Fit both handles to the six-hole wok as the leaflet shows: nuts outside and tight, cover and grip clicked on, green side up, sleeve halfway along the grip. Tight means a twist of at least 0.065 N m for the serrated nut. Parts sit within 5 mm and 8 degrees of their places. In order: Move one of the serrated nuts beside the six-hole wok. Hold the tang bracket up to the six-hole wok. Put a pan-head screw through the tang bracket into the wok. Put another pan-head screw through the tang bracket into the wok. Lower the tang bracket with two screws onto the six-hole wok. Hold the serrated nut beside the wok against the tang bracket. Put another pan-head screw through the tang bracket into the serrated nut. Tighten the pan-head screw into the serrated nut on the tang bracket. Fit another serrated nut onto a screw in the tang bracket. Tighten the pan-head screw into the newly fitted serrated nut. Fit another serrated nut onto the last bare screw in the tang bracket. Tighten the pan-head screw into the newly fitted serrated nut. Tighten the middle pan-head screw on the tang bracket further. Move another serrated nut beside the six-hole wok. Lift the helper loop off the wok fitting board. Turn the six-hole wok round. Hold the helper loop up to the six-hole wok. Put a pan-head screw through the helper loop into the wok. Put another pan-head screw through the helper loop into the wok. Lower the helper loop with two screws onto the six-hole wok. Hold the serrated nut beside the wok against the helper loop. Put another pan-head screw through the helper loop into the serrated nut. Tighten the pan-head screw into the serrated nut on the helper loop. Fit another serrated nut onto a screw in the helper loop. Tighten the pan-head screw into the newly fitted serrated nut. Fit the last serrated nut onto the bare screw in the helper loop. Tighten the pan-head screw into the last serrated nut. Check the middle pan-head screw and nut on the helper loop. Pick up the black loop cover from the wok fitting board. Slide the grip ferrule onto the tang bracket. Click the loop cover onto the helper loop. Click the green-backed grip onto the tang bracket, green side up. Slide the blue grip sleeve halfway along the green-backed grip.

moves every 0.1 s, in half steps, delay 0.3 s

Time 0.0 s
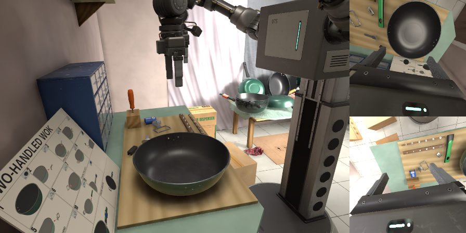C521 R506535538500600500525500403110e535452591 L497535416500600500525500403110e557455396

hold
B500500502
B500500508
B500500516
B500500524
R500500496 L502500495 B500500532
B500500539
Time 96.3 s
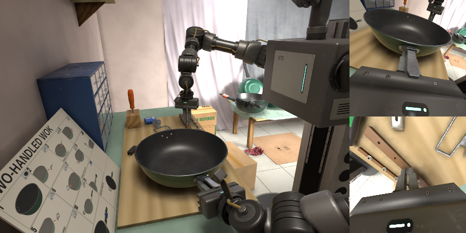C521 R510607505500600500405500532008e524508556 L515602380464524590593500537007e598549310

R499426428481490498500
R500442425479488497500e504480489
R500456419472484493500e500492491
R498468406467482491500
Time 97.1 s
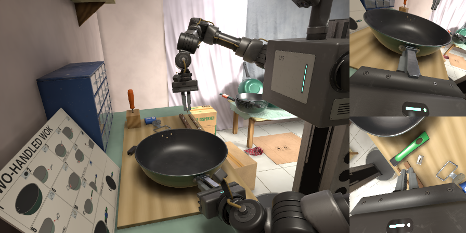C521 R509582480506597475402510517008e527497554 L515602380464524590593500537007e598549310

R498498402463482495500
R498498402461484496500
R498498402462484498500e481552469
R498498404462484498500e482554462
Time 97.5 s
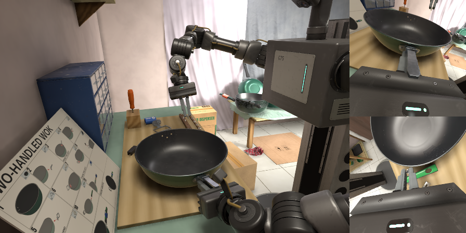C521 R509580456517586451402518497008e522506548 L515602380464524590593500537007e598549310

R498496402460484499500e483558459
R497496402460486499500
R497496402461488501500
R498498404461488501500
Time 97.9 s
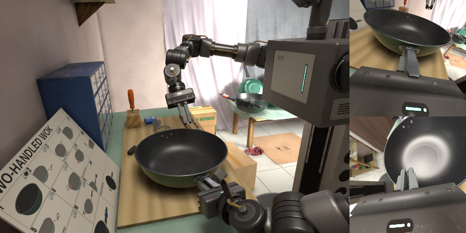C521 R508579436525570433403517481008e518516541 L515602380464524590593500537007e598549310

R498498406459490501500
R500504410461490501500
R502514420463492502500
R506528431474496501500
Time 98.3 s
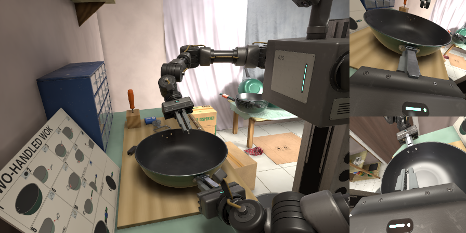C521 R507579417532550420406509468008e516528531 L515602380464524590593500537007e598548310

R509542443487500501500
R511554453
R514562458
R514560467
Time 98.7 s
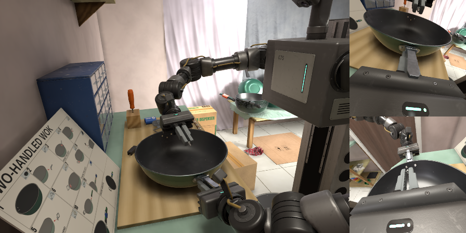C521 R507582401536532412407501462008e516543519 L515602380464524590593500537007e597548310

R509546476
R505528487
R504514494
hold
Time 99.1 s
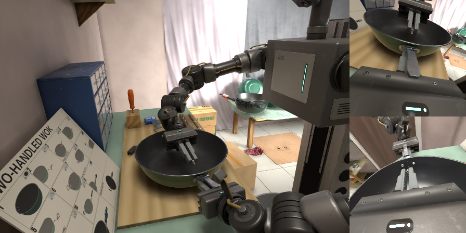C521 R510594393536532412407500462008e518551510 L515602380464524590593500537007e597548310

hold
hold
hold
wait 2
R503500497494496511500
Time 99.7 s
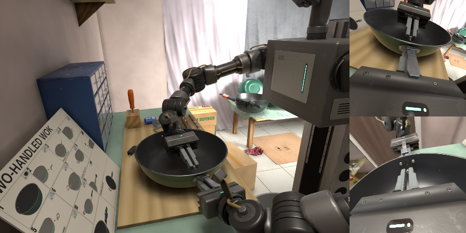C521 R510596391535532412407500463008e519553507 L515602380464524590593500537007e597548310

R503502492489490523500
R506504489487488530500
R506504489487490530500
R506504489487490530500
R507504490487488530500
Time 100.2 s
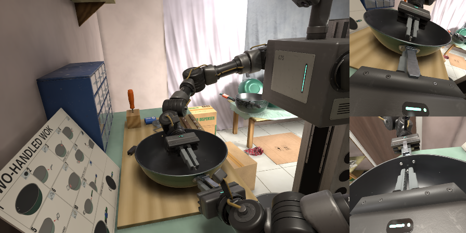C521 R511597391536532412409492460008e519553507 L515602380464524590593500537007e597548310

R506504489486488531500
R504504489487490528500
R504504489491494519500
R505504491495496513500
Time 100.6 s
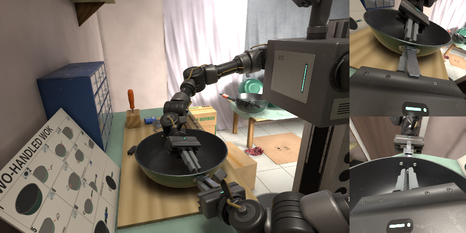C521 R512598388536532412417469455008e519552504 L515602380464524590593500537007e597548310

R506504493
R502502495
R501500497
hold
